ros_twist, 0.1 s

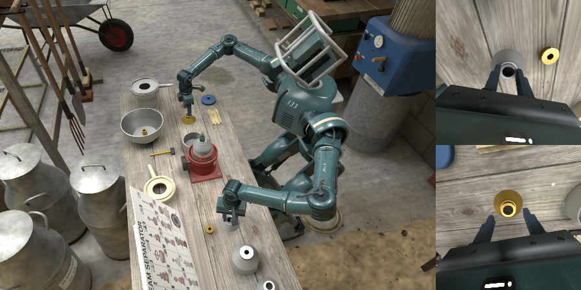R 492 -345 792, 0 0 -100, -11 99 0, 60. L 445 320 756, 1 0 -100, 92 -40 1, 32. Base. Camera 653 885 1854, -18 -65 -74, -97 25 1

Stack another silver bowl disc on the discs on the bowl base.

right_twist: {linear: {x: 0.000, y: 0.000, z: 0.000}, angular: {x: 0.00, y: 0.00, z: 0.00}}
right_gripper: {position: 0.060}
left_twist: {linear: {x: 0.006, y: -0.063, z: 0.129}, angular: {x: 0.00, y: 0.00, z: 0.00}}
left_gripper: {position: 0.023}
cmd_vel: {linear: {x: 0.000, y: 0.000}, angular: {z: 0.00}}
